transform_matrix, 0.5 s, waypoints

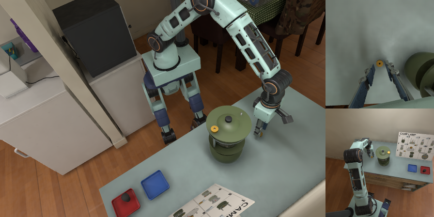R 544 218 911, 1 0 -100, 38 -93 1, 37. Base. Camera 878 -192 1706, -63 7 -77, 34 92 -20
matrix: 0.926 0.377 0.007 0.544 0.377 -0.926 -0.003 0.218 0.005 0.006 -1.000 0.911; gripper: 0.037
base: 0.000 0.000 0.000

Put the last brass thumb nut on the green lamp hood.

matrix: 0.923 0.384 0.008 0.544 0.384 -0.923 -0.004 0.219 0.006 0.006 -1.000 0.890
